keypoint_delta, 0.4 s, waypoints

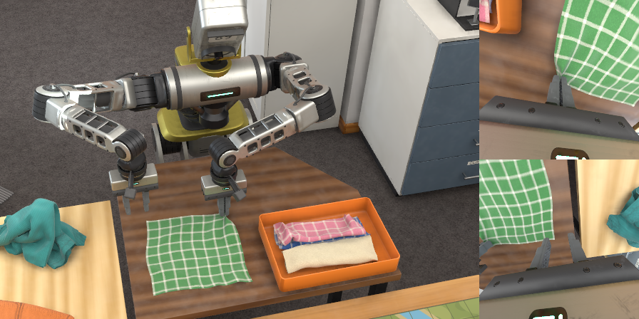R -231 1251 1193, 0 100 0, -96 0 -28, 35. L -13 1333 1264, 1 100 0, -96 1 -27, 2. Base. Camera 2164, 1 67 74, 100 -2 0

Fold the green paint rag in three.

R536522518501501500501501500 L520497529505500503497500501 B500500500
